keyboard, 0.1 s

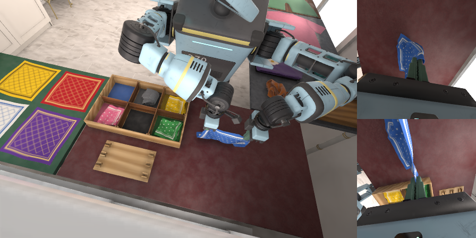R 173 596 321, 2 100 1, -22 2 -97, 2. L 344 601 283, 0 100 1, -21 1 -98, 2. Base. Camera 793, 7 86 51, 100 -9 0

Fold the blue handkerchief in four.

R> d2 r12 w7 x2 L> d2 r11 w7 k1 x1
